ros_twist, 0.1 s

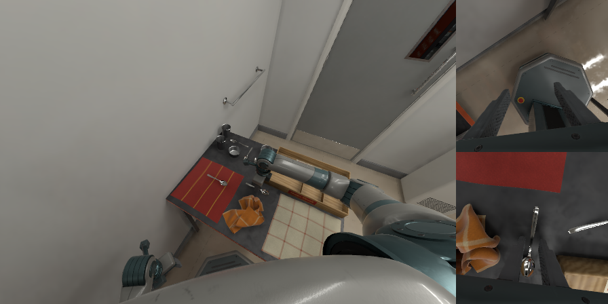R 472 -257 817, 0 0 -100, 74 -67 0, 26. L 195 221 776, -1 -3 -100, 44 -90 2, 83. Base. Head -12 50. Camera 127 -17 1590, 62 -13 -77, -21 -98 0

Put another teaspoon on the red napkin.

right_twist: {linear: {x: -0.001, y: 0.004, z: 0.000}, angular: {x: 0.00, y: 0.00, z: 0.00}}
right_gripper: {position: 0.013}
left_twist: {linear: {x: 0.000, y: 0.000, z: 0.000}, angular: {x: 0.00, y: 0.00, z: 0.00}}
left_gripper: {position: 0.083}
cmd_vel: {linear: {x: 0.000, y: 0.000}, angular: {z: 0.00}}
head: {pan: 0.00, tilt: 0.00}
